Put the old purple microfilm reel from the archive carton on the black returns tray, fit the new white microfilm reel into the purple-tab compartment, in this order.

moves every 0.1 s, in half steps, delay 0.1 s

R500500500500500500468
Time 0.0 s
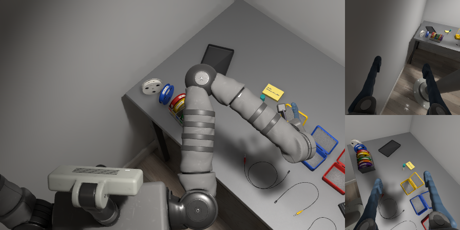C561 R552829419490567574591475534124e492763417 L298810355534552578589510455124e319726354

R499492484496498501500
R499480463488492505500
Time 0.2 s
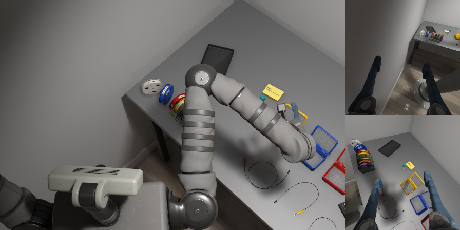C561 R552829419490567574591476534124e492763417 L298810355534552578589510455124e319726354

R496462433480486508500
R493448406473480511500
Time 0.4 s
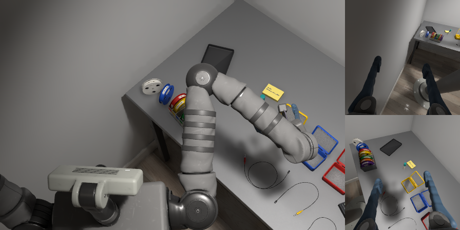C561 R552827416488569571590478537121e493761416 L298810355534552578589510455124e319726354

R491436386465476513500
R490430376462474515500e527402426
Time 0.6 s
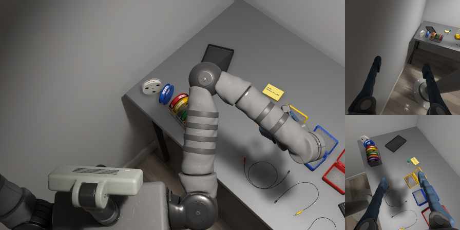C561 R551822408482574565589484543092e496754412 L298810355534552578589510455124e319726354

R489428375458474516500e520408425
R487426376458476516500e512416424
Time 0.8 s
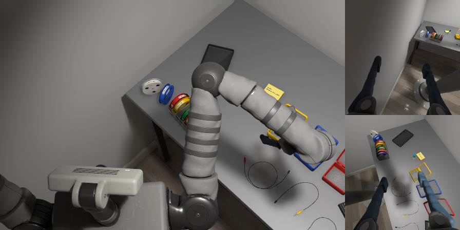C561 R550816398474579555586493551092e498746406 L298810355534552578589510455124e319726354

R485426376458476516500e506426427
R483424377458476516500e506442438
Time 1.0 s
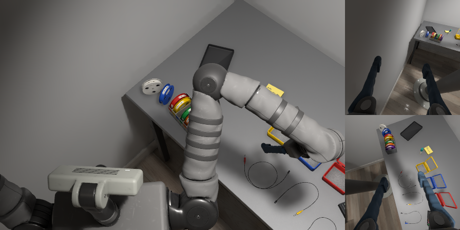C561 R549810387467584543582503557092e499738400 L298810355534552578589510455124e319726354

R482422379457478518500e504452445
R480420383457480518500
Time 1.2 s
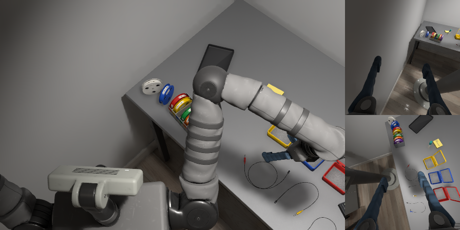C561 R547804377460586531578514561092e500733394 L298810355534552578589510455124e319726354

R476418387457480518500e496464455
R473418390457482518500e492468459
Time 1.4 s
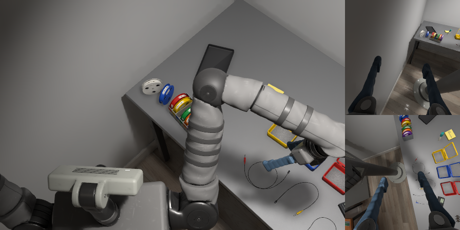C561 R546797367454587518573525563092e500729390 L298810355534552578589510455124e319726354

R468416397455484519500
R464414401455486519500e483474467
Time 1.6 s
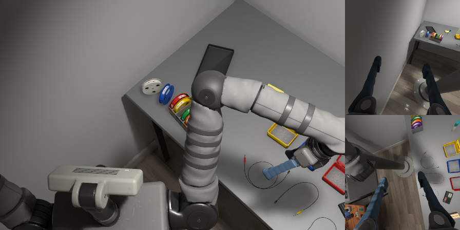C561 R543790358450586505569536563092e499726386 L298810355534552578589510455124e319726354

R458412409454488518500e477480475
R453412419454492518500e472486485
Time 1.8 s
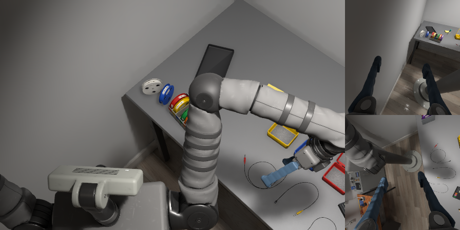C561 R540783350445583492564548560092e498724383 L298810355534552578589510455124e319726354

R447412430451496518500e469498501
R439410442453500516500e465506515
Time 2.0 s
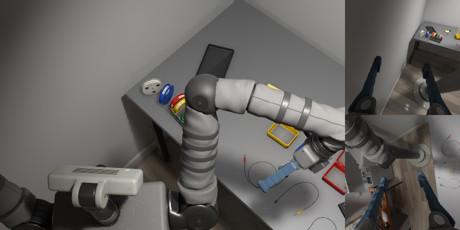C561 R536776343442579480560558554092e495722381 L298810355534552578589510455124e319726354

R438418462455504514500e470526544
R440430482461506511500e494570595
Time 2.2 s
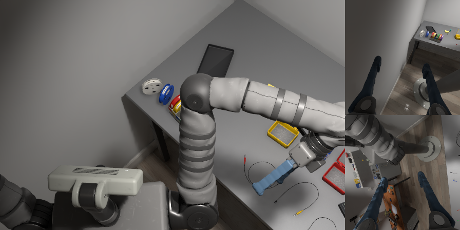C561 R531768338438573470558567546092e492722382 L298810355534552578589510455124e319726354

R444442495467508508500e521608627
R443448509469512507500e545636638
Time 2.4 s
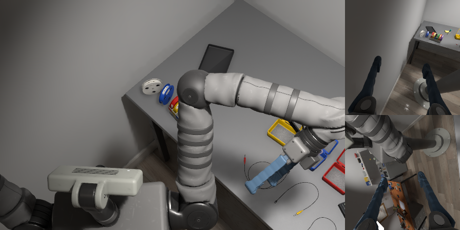C561 R526762336436568464557573537092e490726387 L298810355534552578589510455124e319726354

R437448523469516504500e569664632
R429450538467520500500e582676614
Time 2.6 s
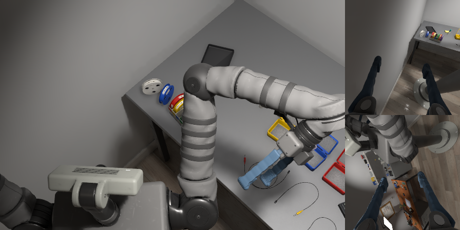C561 R521758337434564461557577529092e493736399 L298810355534552578589510455124e319726354

R421452561468524497500e616700592
R415456582468528491500e643706556
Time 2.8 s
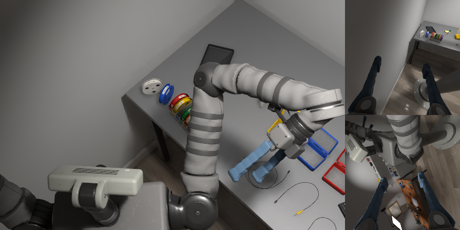C561 R515754340432561459559579518092e500750409 L298810355534552578589510455124e319726354

R415468602469530487500e674698512
R421480618473530482500e681666467
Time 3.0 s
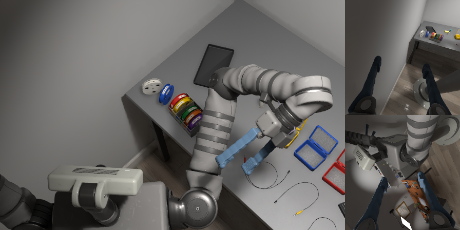C561 R508750347430559460562578507092e510767415 L298810355534552578589510455124e319726354

R430498626478528479500e687626427
R440516630483524475500e679578394
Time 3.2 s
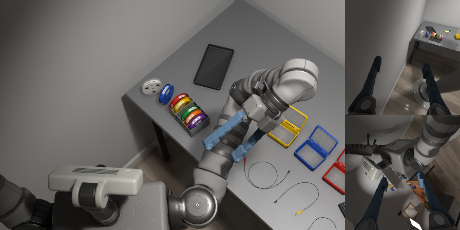C561 R501748356431561461567574496092e525781414 L298810355534552578589510455124e319726354

R456540630491520476500e666538370
R469564626500514473500e642504362
